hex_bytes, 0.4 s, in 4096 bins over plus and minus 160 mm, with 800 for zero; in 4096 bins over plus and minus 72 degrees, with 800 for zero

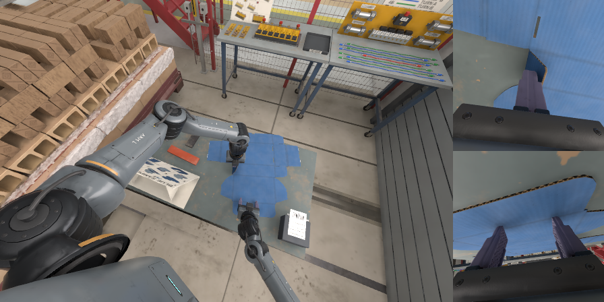R 115 873 157, 13 76 64, -98 0 20, 72. L 43 832 360, -4 100 0, 100 4 -4, 0. Base. Head 41 62. Camera 894, 0 88 47, 100 0 0

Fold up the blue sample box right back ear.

8008008008008008003BE7F99749BF800800800FFF800800800800800
